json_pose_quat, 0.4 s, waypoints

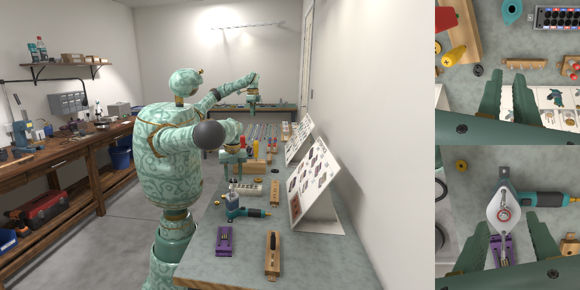R 329 -168 164, 1 -1 -100, 99 16 1, 44. L 403 406 326, 0 0 -100, 30 96 0, 14. Base. Camera 419 -1145 613, -15 94 -29, 99 14 -4
{"right": {"position": [0.329, -0.168, 0.164], "rotation": [0.007, 0.649, 0.761, 0.002], "gripper": 0.044}, "left": {"position": [0.403, 0.406, 0.326], "rotation": [0.002, 0.150, 0.989, 0.001], "gripper": 0.014}, "base": [0.000, 0.000, 0.000]}

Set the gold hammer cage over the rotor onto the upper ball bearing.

{"right": {"position": [0.358, -0.086, 0.176], "rotation": [0.004, 0.759, 0.651, 0.000], "gripper": 0.052}}
